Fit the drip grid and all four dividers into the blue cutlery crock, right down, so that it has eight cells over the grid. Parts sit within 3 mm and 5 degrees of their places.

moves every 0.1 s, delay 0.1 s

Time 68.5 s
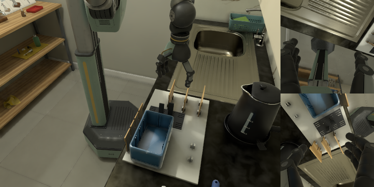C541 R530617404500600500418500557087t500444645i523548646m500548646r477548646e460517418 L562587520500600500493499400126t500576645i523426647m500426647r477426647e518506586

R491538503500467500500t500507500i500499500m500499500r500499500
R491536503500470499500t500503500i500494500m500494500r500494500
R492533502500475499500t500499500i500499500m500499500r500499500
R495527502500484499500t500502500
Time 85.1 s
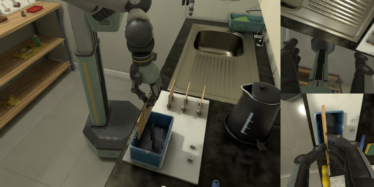C541 R507615374511599496594488467000t500491644i523507646m500507646r477507646e432530413 L562587520500600500493500400126t500576645i523426647m500426647r477426647e518506586

R507511496499500499500e511500497
R499506501
R498501502
hold
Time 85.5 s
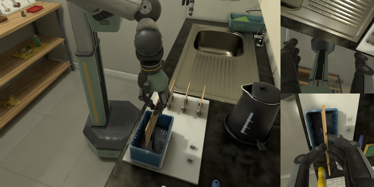C541 R511618371512599496594488467000t500491644i523507646m500507646r477507646e439530411 L562587520500600499493499400126t500576645i523426647m500426647r477426647e518505587

hold
hold
hold
hold
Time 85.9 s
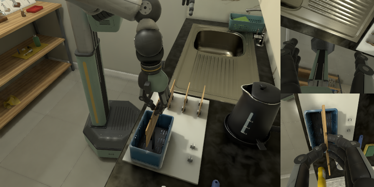C541 R511619371512599496594488467000t500491644i523507646m500507646r477507646e439530411 L562587520499600500493500400126t500576645i523426647m500426647r477426647e518506586

R498499501
R498501501
R499503501
R499504501
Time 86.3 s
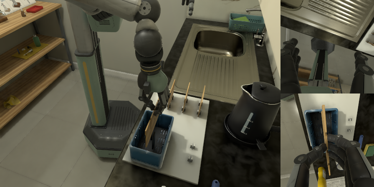C541 R511619371512599495594487467000t500491644i523507646m500507646r477507646e439530411 L562587520500600499493499400126t500576645i523426647m500426647r477426647e518505586

R499504501
R499502502
hold
hold
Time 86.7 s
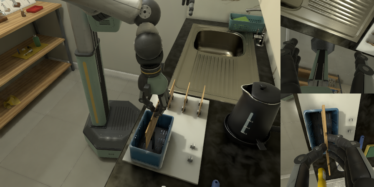C541 R511621371512599496594487467000t500491644i523507646m500507646r477507646e439531410 L562587520500600500493500400126t500576645i523426647m500426647r477426647e518505586

hold
R498499501
R498500500500501500500
R498502501
R499504501
R499504501
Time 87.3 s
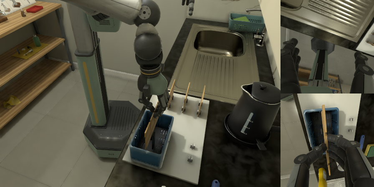C541 R511622371512599496593488466000t500491644i523507646m500507646r477507646e439532410 L562587520500600500493499400126t500576645i523426647m500426647r477426647e518505586

R499504501
R499503502
hold
hold
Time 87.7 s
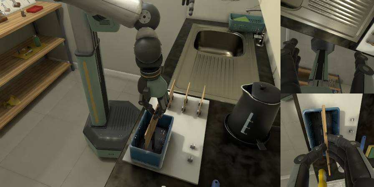C541 R511624371512599496593488466000t500491644i523507646m500507646r477507646e439533409 L562587520500600500493499400126t500576645i523426647m500426647r477426647e518505586

R499505501
R499512501
R499520501
R499523501
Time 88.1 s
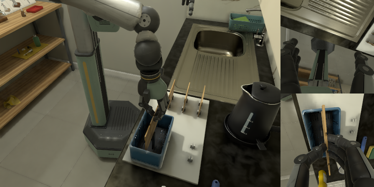C541 R511627371512599496593488466000t500491644i523507646m500507646r477507646e439534408 L562587520500600499493499400126t500576645i523426647m500426647r477426647e518505586

R499525502
R498523502
R499517501
R499510501
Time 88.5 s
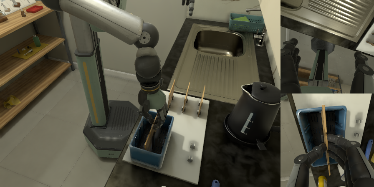C541 R511638371511599496593488466000t500491644i523507646m500507646r477507646e440539406 L562587520500600500493500400126t500576645i523426647m500426647r477426647e518505586

R499504501
hold
hold
Rt500511495i500494497m500493497r500494497
Rt500500499i500499500m500499500r500499500
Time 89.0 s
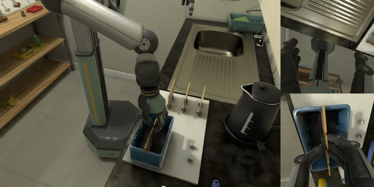C541 R511641371512599495593488466000t500491644i523508646m500507647r477507646e440540405 L562587520500600499493499400126t500576645i523426647m500426647r477426647e518505586

Rt500499500i500501500m500501500r500501500
hold
Rt500500499i500501500m500501500r500501500
Rt500499500i500501500m500501500r500501500
Rt500495500i500505500m500505500r500505500
Rt500489501i500509500m500510500r500509500
Rt500487501i500509500r500509500
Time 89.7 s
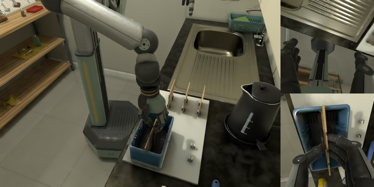C541 R511641371512599496593488466004t500489644i523510646m500510647r477510646e440540405 L562587520500600500493499400126t500576645i523426647m500426647r477426647e518505586

Rt500492501
Rt500497500
R499499502t500501500
Rt500501500
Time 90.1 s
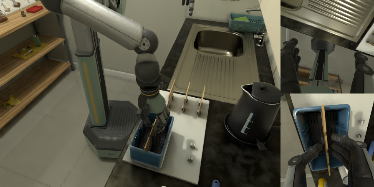C541 R511641371512599496593488466023t500478645i523519647m500519647r477519646e440540405 L562587520500600500493499400126t500576645i523426647m500426647r477426647e518505586

hold
hold
R499490501
R499482503
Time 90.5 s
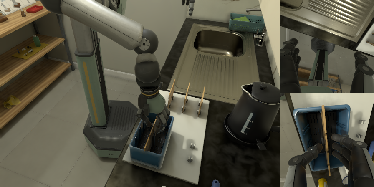C541 R511641371512599496593488466022t500479645i523519647m500519647r477519647e440540405 L562587520500600500493499400126t500576645i523426647m500426647r477426647e518505586

R503476513
R509476527
R515484543
R520494555
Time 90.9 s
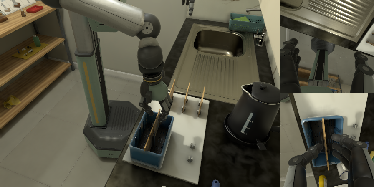C541 R514632379512599495593487466022t500479645i523519647m500519647r477519647e439537407 L562587520500600500493500400126t500576645i523426647m500426647r477426647e518505586

R522499559e515508494
R522499558501500501500e521510492
R522499558e527504495
R522499559500499500500e533500497
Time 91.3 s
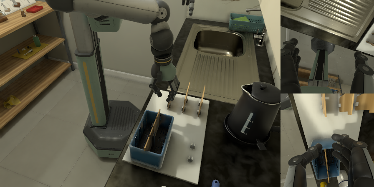C541 R526631407511599496593488466022t500479645i523519647m500519647r477519647e447539405 L562587520500600500493500400126t500576645i523426647m500426647r477426647e518506586

R520499557e536501498
R519499554500500500500e539491504
R518503549e541481511
R517507544501500500500
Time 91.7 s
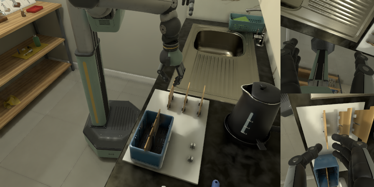C541 R533632427510599494594488467022t500479645i523519647m500519647r477519647e459537405 L562587520500600500493500400126t500576645i523426647m500426647r477426647e518506586

R510512529
R503516511
R500512501
hold
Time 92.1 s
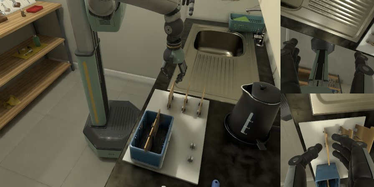C541 R537638438510599495594489467022t500479645i523519647m500519647r477519647e472533409 L562587520500600499493499400126t500576645i523426647m500426647r477426647e518505586

hold
R499498502
hold
hold
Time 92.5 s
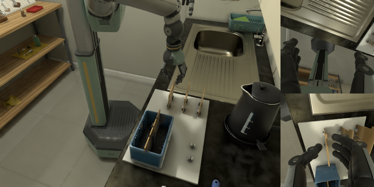C541 R537638437510599495594489467022t500479645i523519647m500519647r477519647e472534408 L562587520500600500493499400126t500576645i523426647m500426647r477426647e518505586

R500505500t500503500i500497500m500496500r500497500
R500510500500499500500t500505500i500495500m500494500r500495500
R500512501t500505500
R499511501t500505500i500495500m500494500r500495500
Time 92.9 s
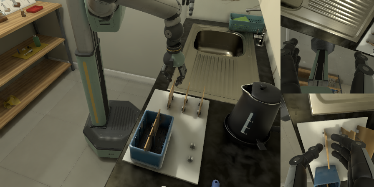C541 R538642437510599495594489468014t500483645i523515647m500515647r477515647e474535408 L562587520500600500493500400126t500576645i523426647m500426647r477426647e518505586

R499506501t500505500i500495500m500494500r500495500
R499501501t500505500i500495500m500494500r500495500
R499499501t500505500i500495500m500494499r500495500
Rt500505500i500495500m500494499r500495500
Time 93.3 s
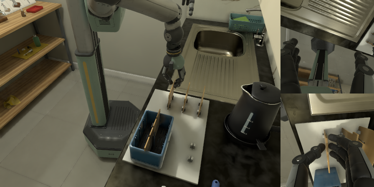C541 R538644437510599495594489468004t500487645i523511647m500509647r477511647e475536408 L562587520500600500493499400126t500576645i523426647m500426647r477426647e518505586

Rt500505500i500495500r500495500
Rt500504498i500498499m500497499r500498499
Rt500513493i500494497m500493496r500494497
Rt500521488i500490495m500488494r500490495
Rt500524486i500488494m500486493r500488494
